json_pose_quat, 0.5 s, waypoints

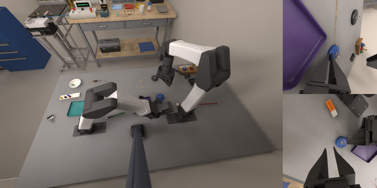R 264 -251 109, -19 -2 -98, -75 65 13, 22. L 206 -164 18, 58 -46 -67, 38 -57 73, 7. Camera -93 -9 629, 51 -6 -86, -13 -99 0
{"right": {"position": [0.264, -0.251, 0.109], "rotation": [0.089, 0.418, -0.903, -0.032], "gripper": 0.022}, "left": {"position": [0.206, -0.164, 0.018], "rotation": [0.346, 0.861, 0.308, 0.213], "gripper": 0.007}}

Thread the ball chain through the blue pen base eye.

{"left": {"position": [0.206, -0.154, 0.034], "rotation": [0.348, 0.859, 0.308, 0.214], "gripper": 0.037}}
